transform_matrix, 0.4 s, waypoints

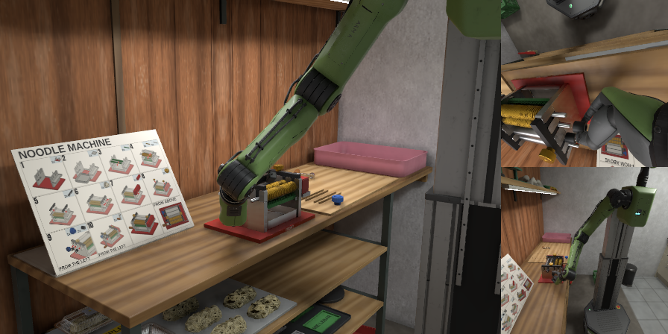R 79 -572 105, -77 -63 -1, 2 -1 -100, 7, tips 15 31 124, 16 61 125, 7 45 63, -10 43 56. Base. Camera 1088 110 469, -83 -52 -22, -53 85 0
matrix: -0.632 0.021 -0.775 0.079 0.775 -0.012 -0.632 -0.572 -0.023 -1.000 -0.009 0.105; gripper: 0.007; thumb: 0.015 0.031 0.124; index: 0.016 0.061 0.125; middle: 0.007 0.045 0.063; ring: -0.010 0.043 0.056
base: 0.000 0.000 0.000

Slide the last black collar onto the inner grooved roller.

matrix: -0.633 0.023 -0.774 0.079 0.774 -0.013 -0.633 -0.572 -0.025 -1.000 -0.010 0.104; gripper: 0.000; thumb: 0.016 0.037 0.122; index: 0.016 0.054 0.123; middle: 0.007 0.045 0.064; ring: -0.010 0.043 0.057
